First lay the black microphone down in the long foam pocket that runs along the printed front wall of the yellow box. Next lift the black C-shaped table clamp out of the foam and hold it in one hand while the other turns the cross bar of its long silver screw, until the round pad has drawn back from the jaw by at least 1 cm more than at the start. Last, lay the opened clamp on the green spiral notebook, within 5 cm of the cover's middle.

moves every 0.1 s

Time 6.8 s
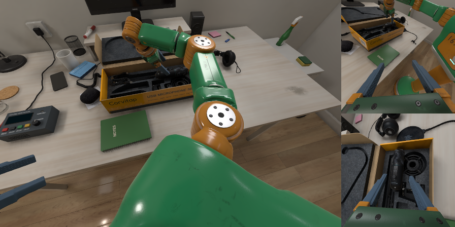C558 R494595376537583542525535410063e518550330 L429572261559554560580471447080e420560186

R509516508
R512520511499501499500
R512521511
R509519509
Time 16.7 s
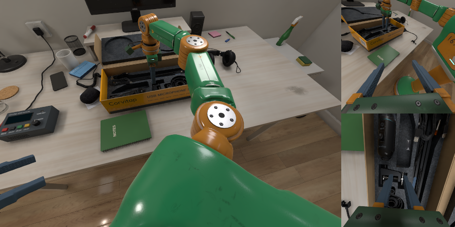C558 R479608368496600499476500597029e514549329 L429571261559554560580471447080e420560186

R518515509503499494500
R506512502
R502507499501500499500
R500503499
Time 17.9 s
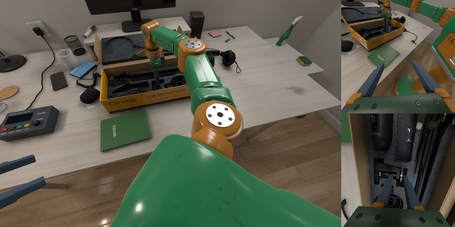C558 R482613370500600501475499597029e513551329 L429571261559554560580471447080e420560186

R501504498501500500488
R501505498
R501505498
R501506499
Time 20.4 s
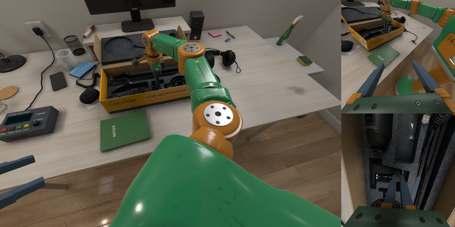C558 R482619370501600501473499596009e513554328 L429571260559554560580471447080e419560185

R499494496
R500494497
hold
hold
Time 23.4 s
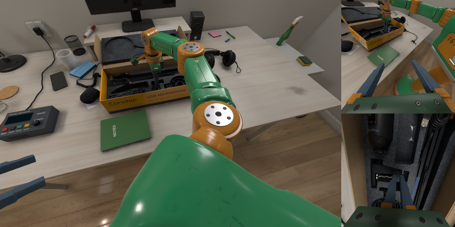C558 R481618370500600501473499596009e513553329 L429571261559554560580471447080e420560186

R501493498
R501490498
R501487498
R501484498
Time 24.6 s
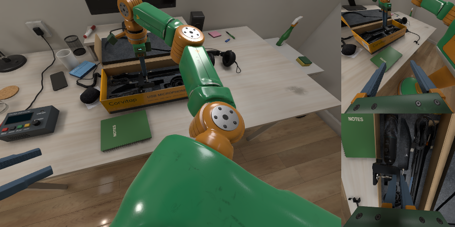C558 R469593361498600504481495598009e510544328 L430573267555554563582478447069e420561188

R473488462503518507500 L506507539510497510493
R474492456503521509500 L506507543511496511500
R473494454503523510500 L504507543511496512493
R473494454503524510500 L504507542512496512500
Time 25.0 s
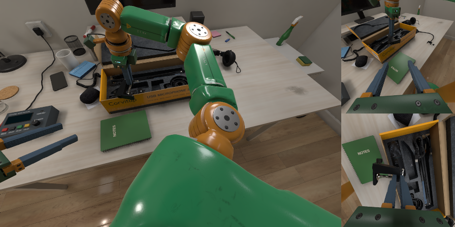C558 R456589343488598514514488598009e513542329 L432576286543552573586500449055e419564196

R473494455503523510500 L505506542512496512492
R476495459502520509500 L505506543512496512500
R482497466501516507500 L504506541511496511497
R487498476501511505500 L504504532509497509500
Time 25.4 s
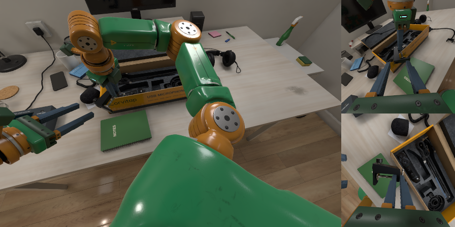C558 R447587328481595523542486590009e507541327 L434579305532546583586522454044e422567206

R492498484500507503500 L503502521506498506500
R496499491500504502500 L501501511504498504500
R499499495 L501501504
hold
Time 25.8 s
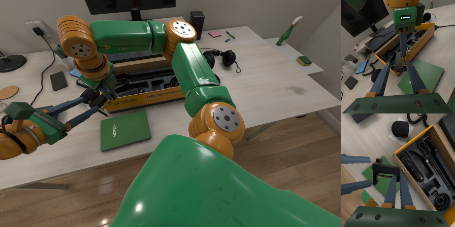C558 R445587325481595524547487587009e504540326 L434580310528544585586529457044e423569210

L500499499
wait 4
L501500498
L501499497
L501499497
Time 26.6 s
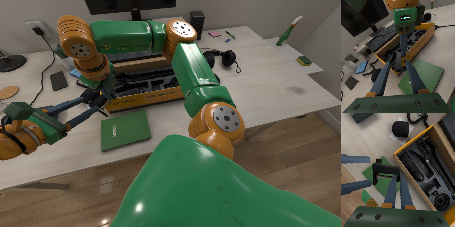C558 R445587325481595524547487587009e504540326 L434580310528544585586529457044e423569210

hold
L501500498
hold
L501500499500500500496
L502501502
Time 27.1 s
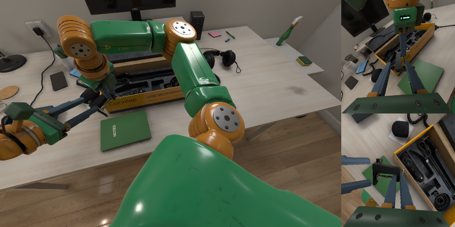C558 R445587325481595524547487587009e504540326 L434580310528544585586528457040e423569210

L503503505500500499492
L504505508500500498500
L505507511500500498500
L506507512
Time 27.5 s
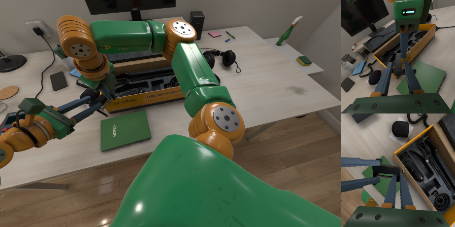C558 R445587325481595524547487587009e504540326 L436583315529544585586526457032e425569214

L505506510
L504505508
L503504506
L503502503
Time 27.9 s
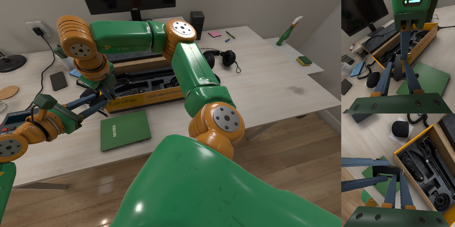C558 R445587324481595524547487587009e503540326 L437585319529544585586526457032e427570218

L502501501
L501500500
hold
hold
L501499499500500500468
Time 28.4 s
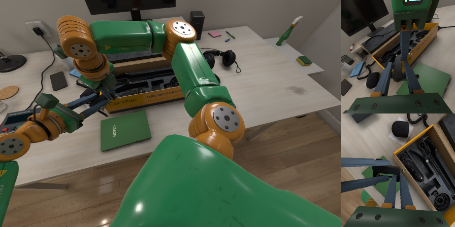C558 R445587324481595524547487587009e503540326 L437585319529544585586526457032e427570219

hold
hold
R500499499500501501500
hold
hold
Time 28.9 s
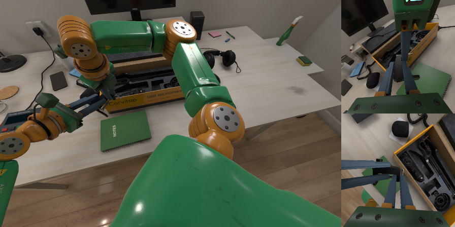C558 R445587324481595524547487587009e504540326 L437585320529544585586526457022e427570219

R500499499500500500510
R500499499500500500506
hold
L500499498
R501499498 L500500498
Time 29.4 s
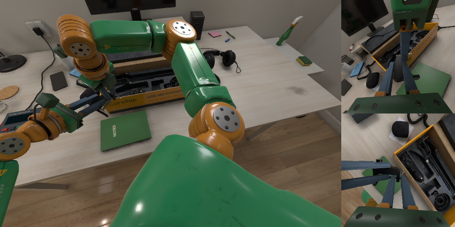C558 R445587325481595524547488587015e503540326 L437585320529544585586526457022e427570219

R502496498 L500501498
R501493497499500501500 L499502498501500499500
R500490495496499502500 L497502496503500498500
R498489495491497503496 L495500493505501496500
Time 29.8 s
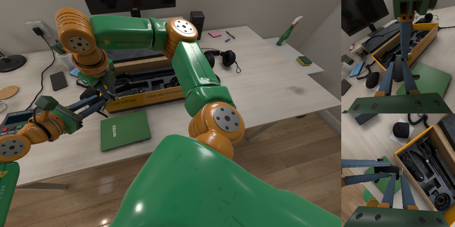C558 R445584324479595521547491588015e504540326 L436586319530542586587526458022e427571218

R495490494486495505500 L493497489508502494500
R493490492483494505494 L490494487511502492500
R491488490483494505500 L488493486513502491500
R490486488484494504500 L487492486515502490500
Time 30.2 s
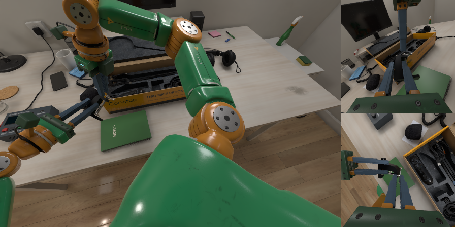C558 R442579321471596496539516591008e506540327 L432584314536524590588522458022e429578213

R489485487485495503500 L488491486516502489500
R488485487485496503500 L489490487516502489500
R489485487485496503500 L489489488515502489500
R489484487484497504492 L490489488514503490500
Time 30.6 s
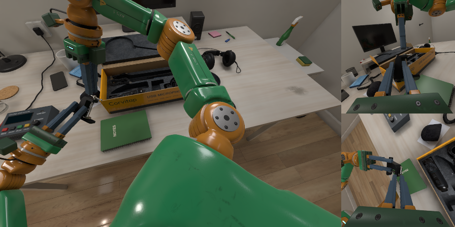C558 R437572316469590471531539587008e501540326 L426580309541495591590517461022e433584213

R490484488483497504500 L491489488514503491500
R492486490485498503500 L493489490512502491500
R494488491490499502500 L495491492510502493500
R496491492495499501500 L498493494507502495500
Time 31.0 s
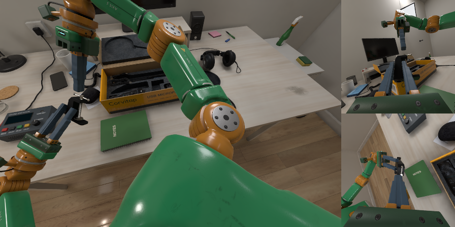C558 R433566312466580451526558577000e496539323 L422576305542473587591513460022e434581219

R498495495498500500500 L500496496
R500498497 L501497497501500499500
hold
hold
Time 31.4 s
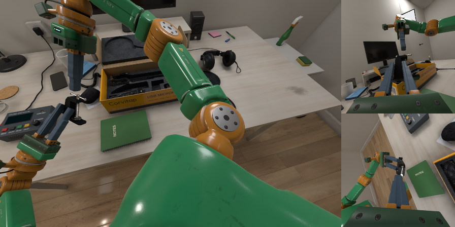C558 R432565311466579449526560576000e495539323 L421575304542469586591512460022e434580220

hold
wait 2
L503498497
hold
hold
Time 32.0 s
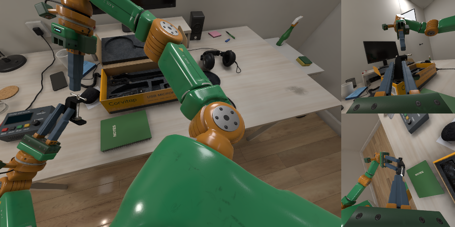C558 R432565311466579449526560576000e495539323 L421575304541469586591512460022e434581219

hold
R501504500499499500500
R502509503
R503513506498498500500
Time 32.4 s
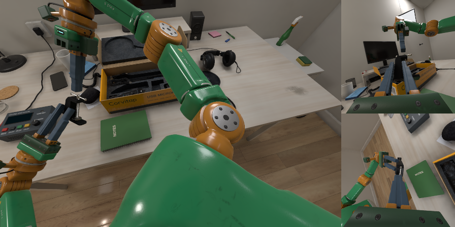C558 R432567312467579448526560575000e495540323 L422575304542469586591512460022e434581219

R503515508497498499500
R501516505498498499500
R499514502499499499500
R499510498
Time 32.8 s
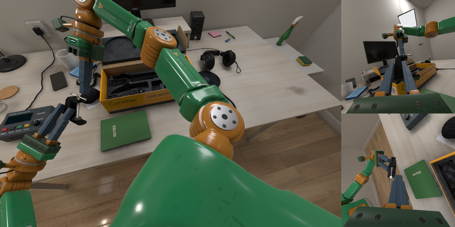C558 R432574315469577444524563574000e491542321 L422575304542469586591512460022e434581219

R497505495
R491498495
R486494496
R490495496e471486473
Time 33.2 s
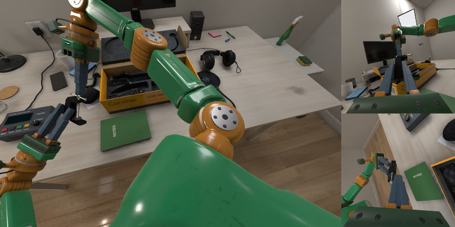C558 R428574315470577444525563574000e484540316 L421575304542469586591512460022e434581219

Re486493486
hold
R503500498
hold
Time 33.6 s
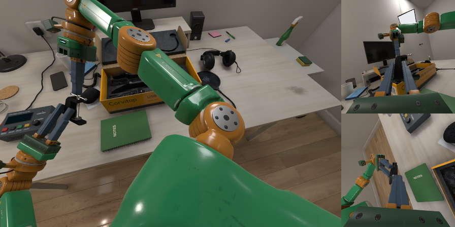C558 R427573315469577444525563574000e481538313 L422575304542469586591512460022e434581219

R502500497
Re503503504 L502499497
R505501495 L505500495
R511502493 L509501493
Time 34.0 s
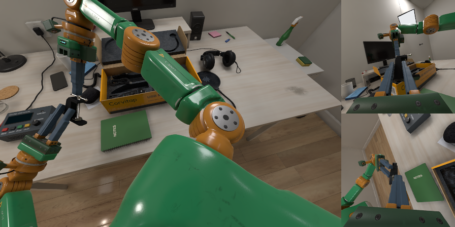C558 R427573314470577445525563574000e485540316 L422576303542469586591512460022e435582218

R516503491 L513502492
R515502488 L516502490
R512499485 L515502489
R509495482 L512502490
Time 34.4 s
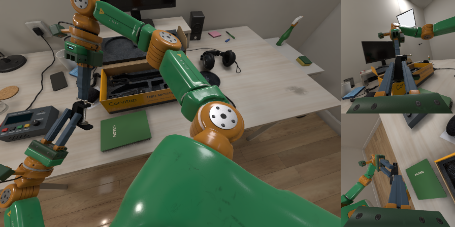C558 R433574310469577445525563574000e496545324 L428577300541470586591512460022e438590211

R506491479 L509501493
R507489477 L507501495
R514491478
R521496482
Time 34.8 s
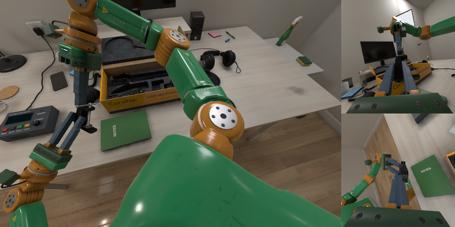C558 R437570301469578445525562574000e501545326 L431578298542469586591512460022e440592209

R525504492e524503507
R525512504 Le500500502
R517517516
R504517522
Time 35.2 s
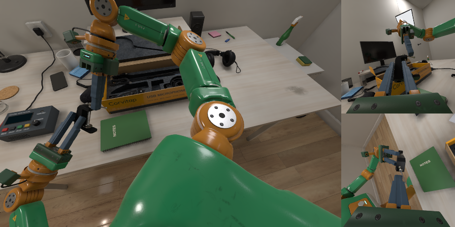C558 R445574303469577444525563573000e511547329 L431578299542470586591512460022e440592209

R490513521 L500499498501500500500
R480505516 L500499498
R475495505
R476487494
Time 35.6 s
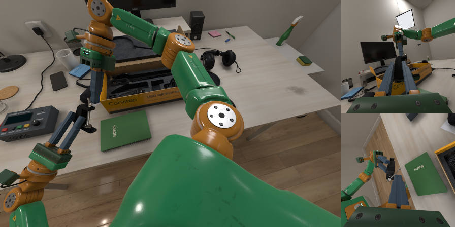C558 R439577310470577443525564573000e502547326 L430578298542469585591512460022e440592209

R485482483
R496481476
R510486476
R520494481
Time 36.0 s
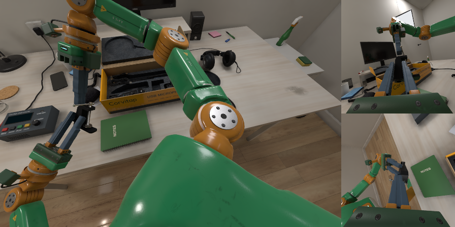C558 R436570302469578445525563574000e501544326 L431578299542469585591513460022e440592209

R526503491
R525511502
R518517513
R507518521
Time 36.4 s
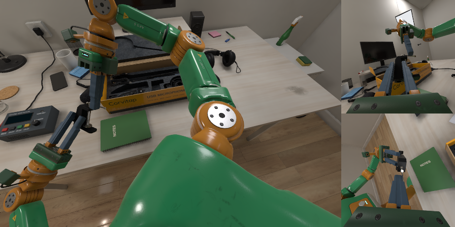C558 R445574303469577444524563574000e510548329 L430578299542469585591513460022e440592209

R493514522
R481507517
R475497506
R476488495
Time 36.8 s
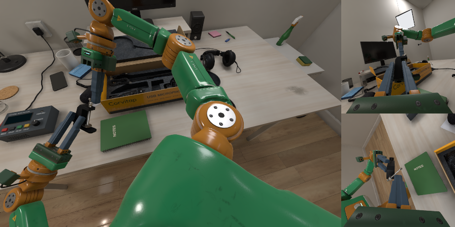C558 R439577310470577443525564573000e502547327 L430578298542469586591512460022e440592209

R483482484
R494480477e496489497
R508485476
R519492480
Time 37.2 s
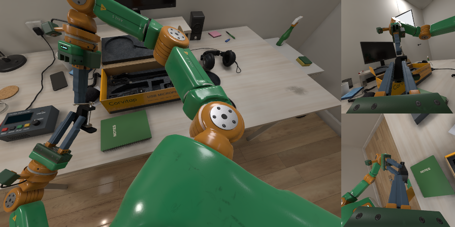C558 R436570302470578445525563574000e501543326 L431577298542469585591513460022e440592209

R525502490
R525511500
R519517512
R509518520
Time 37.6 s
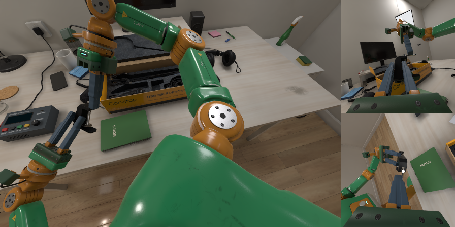C558 R445573302469577444525563574000e511547329 L431577299542469585591513460022e440592209

R495514522
R484507518
R476498508
R476492500
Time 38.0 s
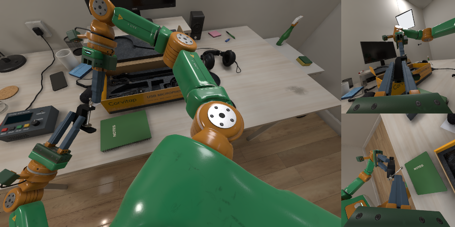C558 R440577310470577443525564573000e503547327 L430577298542469586591512460022e440592209

R487494497
R497497498
hold
hold
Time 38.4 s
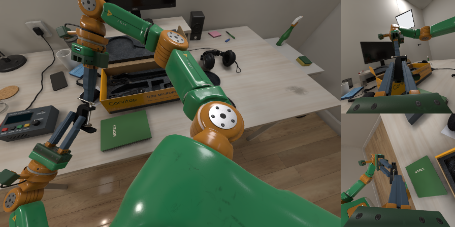C558 R436575310470577444525563574000e499545326 L431577298542469585591513460022e440592209

hold
R500500498
R500500498 L500500499
L500500499
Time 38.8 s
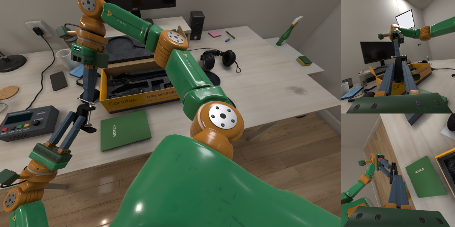C558 R436575310469577444525563574000e499545326 L431578299542469585591513460022e440592209

hold
hold
R495491489496500502500
R492484480492500503500
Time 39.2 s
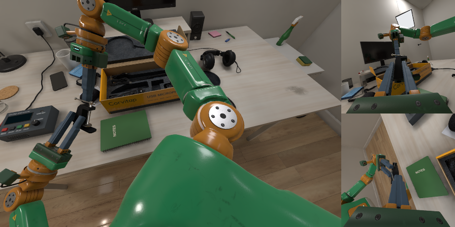C558 R435574309469575442524565572000e499545325 L430578299542469585591513460022e440592209

R502483475494500502500
R515486474
R528496481
R534508492
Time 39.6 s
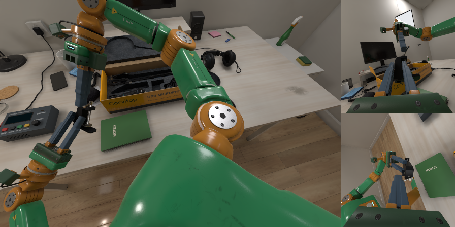C558 R440569299467572439523569569000e506546328 L431578299542469585591513460022e440592210

R530520507
R520526520 L500499499
R502525528
R484519529
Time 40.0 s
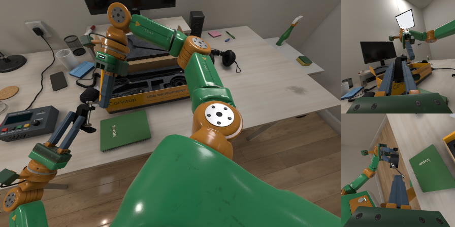C558 R447578307467571438523570568000e513551329 L430578299542469585591513460022e439592209

R470506520
R464492508
R469480491
R479472478
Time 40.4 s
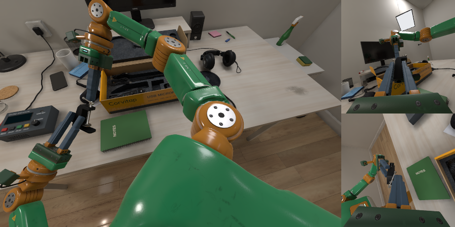C558 R434576311468571438523570568000e497547324 L430578298542469585591512460022e440592209

R496472470
R513478468
R528490475e532502511
R537503485e538505511
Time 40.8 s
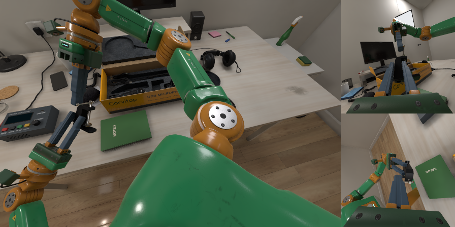C558 R438567300467572439523569569000e503545327 L430577299542469585591513460022e440592209

R536517501
R527525515
R510527525
R493523529
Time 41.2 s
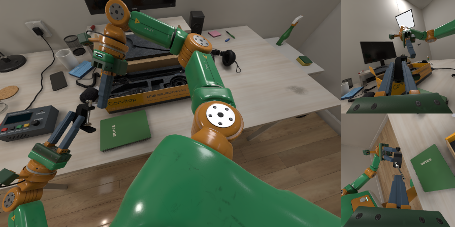C558 R448576305466571438523570568000e514549329 L430577299542469585591513460022e439592209

R477513525
R466501516
R466486500
R472476485
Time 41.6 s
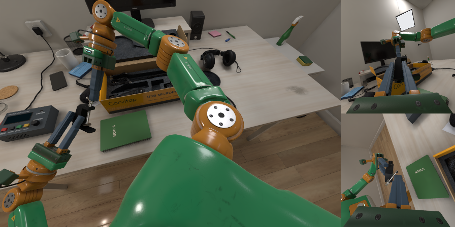C558 R436577312468571438523570568000e498547325 L430577298542469585591512460022e440592209

R487472474
R503473468
R521484471
R533496479
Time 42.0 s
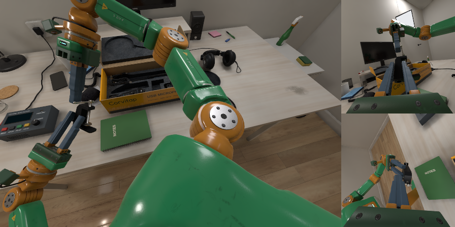C558 R436567301467572439523569569000e501544326 L431577299542469585591513460022e440592209

R537510493
R534521507
R519527520
R503527528
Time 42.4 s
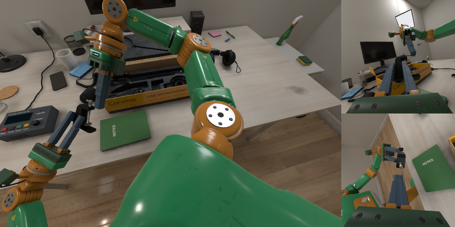C558 R448575303466571438523570568000e514549329 L430577299542469585591513460022e439592209

R485519529
R471508522
R466493508
R468483496
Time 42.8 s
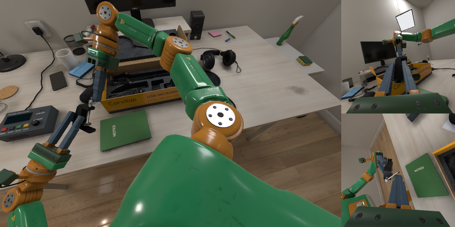C558 R438578313468571437523570568000e500548326 L430577298542469586591512460022e440592209

R481487493
R494495496
hold
hold
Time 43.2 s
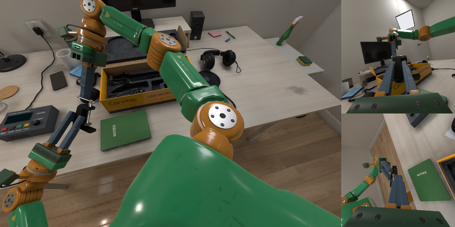C558 R433575312468572438523569569000e495546324 L430577299542469585591513460022e440592209

R500500499500500500500
hold
R500493490
R499480478499499500500
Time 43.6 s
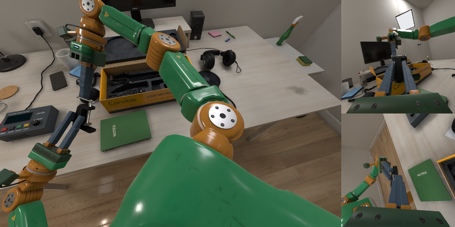C558 R432574310468572438523569568000e495545323 L430577299542469585591512460022e440592209

R506476471498499501500
R520483470
R533495478
R538509491e537507511
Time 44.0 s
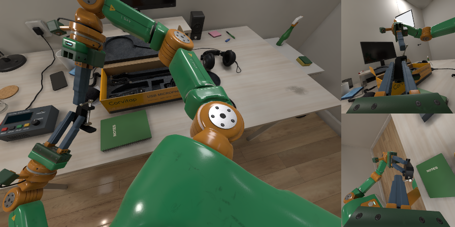C558 R440567300467571437522570568000e505546328 L430577299542469585591513460022e440592209

R533520506
R521528520
R504527527
R485521528
